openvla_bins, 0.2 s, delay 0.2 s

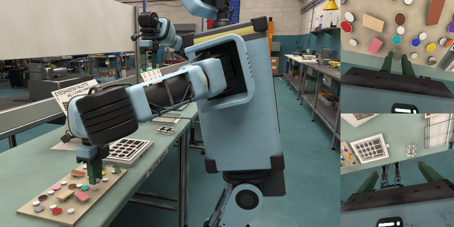R -98 -217 1228, 0 96 27, 31 -25 92, 110. L -237 205 835, 0 97 26, 30 -25 92, 25. Base. Camera 467, 0 -97 -26

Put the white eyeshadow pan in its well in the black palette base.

128 128 128 128 128 128 255 124 106 167 128 128 128 52 128 128 128
